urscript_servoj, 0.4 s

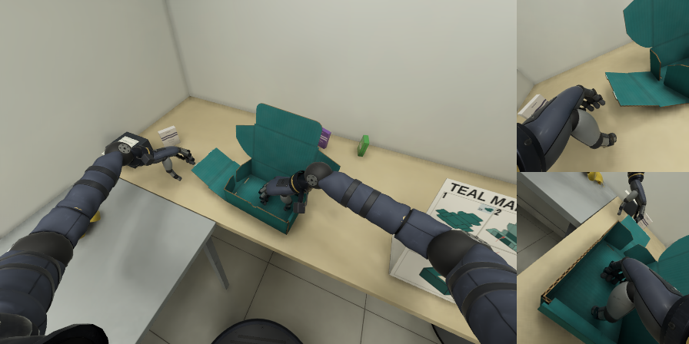R joints 50 25 -70 83 69 -51 -25, 525 -7 17, 1 1 -100, 30 95 1, 59, tips 11 9 123, 20 83 125, 4 82 125, -13 83 121, -27 85 109. L joints 34 41 -24 62 88 -55 -34, 625 335 48, 2 -38 -93, -91 37 -17, 62, tips 15 -9 125, 21 -85 125, 4 -86 125, -12 -87 122, -27 -87 110. Torso joints 735. Base. Head 6 49. Camera 123 8 644, 65 7 -75, 10 -99 0
servoj([0.8646, 0.4360, -1.2191, 1.4484, 1.2029, -0.8933, -0.4436]) # right
rq_move(99) # right
set_thumb([0.011, 0.009, 0.123]) # right
set_index([0.020, 0.083, 0.125]) # right
set_middle([0.004, 0.082, 0.125]) # right
set_ring([-0.013, 0.083, 0.121]) # right
set_little([-0.027, 0.085, 0.109]) # right
servoj([0.5848, 0.7070, -0.4126, 1.0745, 1.5339, -0.9606, -0.5954]) # left
rq_move(91) # left
set_thumb([0.015, -0.009, 0.125]) # left
set_index([0.021, -0.085, 0.125]) # left
set_middle([0.004, -0.086, 0.125]) # left
set_ring([-0.012, -0.087, 0.122]) # left
set_little([-0.027, -0.087, 0.110]) # left
set_torso([0.735])
set_base([0.000, 0.000, 0.0000])
set_head([0.1049, 0.8555])

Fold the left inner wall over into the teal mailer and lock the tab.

servoj([0.8374, 0.4298, -1.2277, 1.4080, 1.2188, -0.8698, -0.4855]) # right
rq_move(107) # right
set_thumb([0.015, 0.011, 0.124]) # right
set_index([0.021, 0.082, 0.125]) # right
set_ring([-0.012, 0.083, 0.121]) # right
servoj([0.5024, 0.7118, -0.4259, 1.2169, 1.4703, -0.8830, -0.4660]) # left
set_thumb([0.015, -0.008, 0.125]) # left
set_ring([-0.012, -0.086, 0.122]) # left
set_little([-0.027, -0.088, 0.110]) # left
set_torso([0.734])
set_base([0.000, 0.000, -0.0001])
set_head([0.1025, 0.8526])
